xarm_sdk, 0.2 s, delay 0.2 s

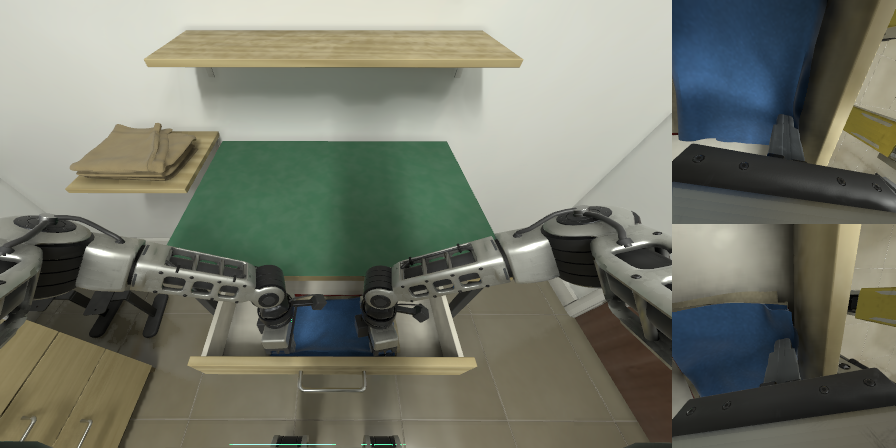R 271 -89 729, -23 -4 -97, -95 -18 24, 0. L 270 106 729, -24 -9 -97, -97 1 24, 0. Base. Head 0 50. Camera 117 0 1350, 64 0 -77, 0 -100 0
right.set_servo_cartesian([270.7, -89.0, 728.7, 166.3, 0.4, -79.5])
right.set_gripper_position(0)
left.set_servo_cartesian([270.5, 105.8, 729.1, 165.9, -5.2, -89.5])
left.set_gripper_position(0)
base.move(0.0, 0.0, 0.0)
head.move(0.1, 50.0)

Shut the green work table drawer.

right.set_servo_cartesian([262.9, -88.7, 728.8, 166.2, 0.3, -79.5])
right.set_gripper_position(1)
left.set_servo_cartesian([262.0, 106.2, 728.8, 165.9, -5.2, -89.5])
